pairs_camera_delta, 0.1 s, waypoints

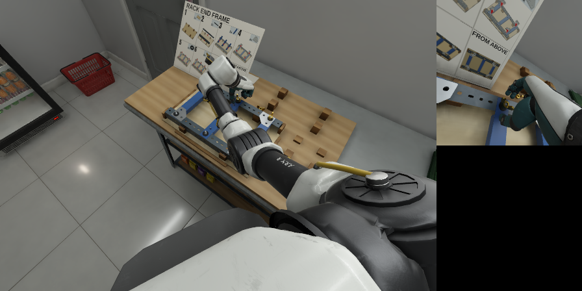R 88 -203 854, 0 54 84, 80 -51 32, 44, tips 15 18 124, 23 76 125, 7 77 125, -10 40 66, -22 39 59. Base. Head -26 57. Camera 709, 0 -54 -84

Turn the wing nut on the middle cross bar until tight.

position x=+1 y=-11 z=+2 grip=+1 thumb thumb_x=+0 thumb_y=-1 thumb_z=+0 index index_x=+0 index_y=+1 index_z=+0 ring ring_x=+0 ring_y=+0 ring_z=-1 little little_x=+1 little_y=+0 little_z=-1 | base forward=+0 left=+0 turn_left=+0.0 | head pan=+0.0 tilt=-0.2
